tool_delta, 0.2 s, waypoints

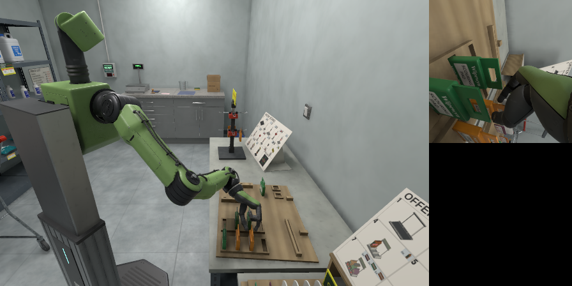R 150 644 625, -4 64 -77, 100 1 -5, 11, tips 15 28 124, 16 65 125, 7 43 74, -10 40 66. Base. Camera 1579, 0 42 91, 100 -1 0

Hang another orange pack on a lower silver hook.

R500500500500500500495t500504500i500496500m500500500r500501500
